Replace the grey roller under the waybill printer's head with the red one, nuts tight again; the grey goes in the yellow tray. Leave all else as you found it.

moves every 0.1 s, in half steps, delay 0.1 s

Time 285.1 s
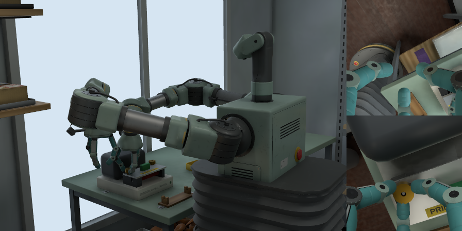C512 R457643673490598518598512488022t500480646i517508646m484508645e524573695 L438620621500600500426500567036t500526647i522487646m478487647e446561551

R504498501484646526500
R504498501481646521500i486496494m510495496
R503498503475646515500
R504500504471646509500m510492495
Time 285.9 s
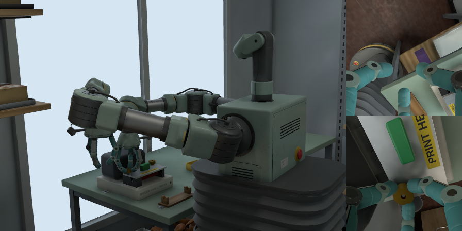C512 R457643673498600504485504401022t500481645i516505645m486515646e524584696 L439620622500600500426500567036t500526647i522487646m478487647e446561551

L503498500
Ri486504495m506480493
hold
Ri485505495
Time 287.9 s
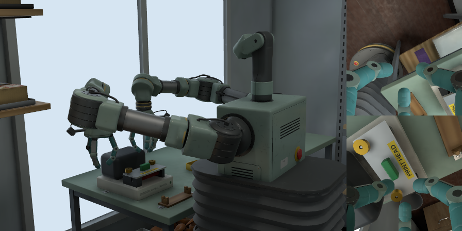C512 R476622675499600500484500401031t500476646i520511646m480513647e535573707 L439620621500600500426500567036t500526647i522487646m478487647e446561551

R671456528500458497500
R670458527500458497500
R663460526500460497500
R640464521499466499500
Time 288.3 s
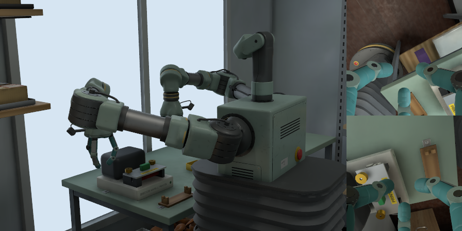C512 R502615680499600500507500400033t500476646i521512647m479512647e554569720 L439620622500600500426500567036t500526647i522487646m478487647e446561551

R613472516499472499500
R574482510
R541490505500490497500
hold
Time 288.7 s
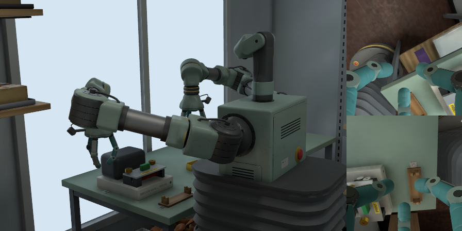C512 R518611683499600500521500402033t500476646i521512647m479512647e570567726 L439620622500600500426500567036t500526647i522487646m478487647e446561551

hold
hold
hold
hold
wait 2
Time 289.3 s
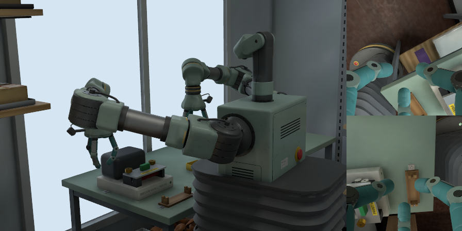C512 R520611683500600500522500402033t500476646i521512647m479512647e572567727 L439620622500600500426500567036t500526647i522487646m478487647e446561551

R499498499
hold
hold
hold
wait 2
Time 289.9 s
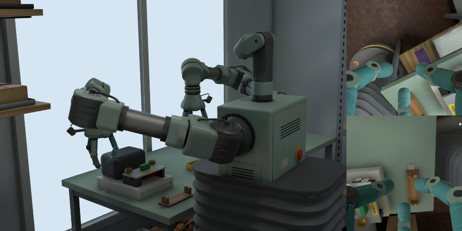C512 R519611683500600500522500402033t500476646i521512647m479512647e572567727 L439620622500600500426500567036t500526647i522487646m478487647e446561551

hold
hold
hold
hold
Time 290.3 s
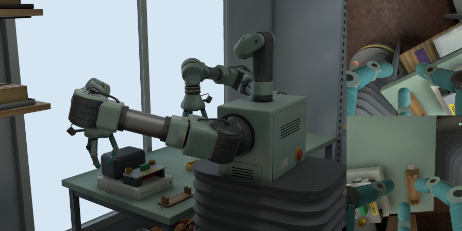C512 R519611683500600500522500402033t500476646i521512647m479512647e572567727 L439620622500600500426500567036t500526647i522487646m478487647e446561551

hold
hold
hold
hold
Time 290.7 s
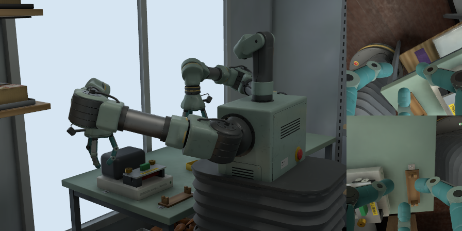C512 R519611683500600500522500402033t500476646i521512647m479512647e572567727 L439620622500600500426500567036t500526647i522487646m478487647e446561551

done
